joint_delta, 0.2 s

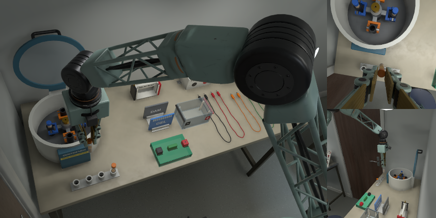R joints -43 35 93 0 52 40, 618 552 1092, -1 0 -100, 4 -100 0, 18. Torso joints 156. Base. Camera 95 651 1997, 50 -36 -79, -39 -91 16

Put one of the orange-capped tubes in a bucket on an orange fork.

R511535415499549490498 B500500500
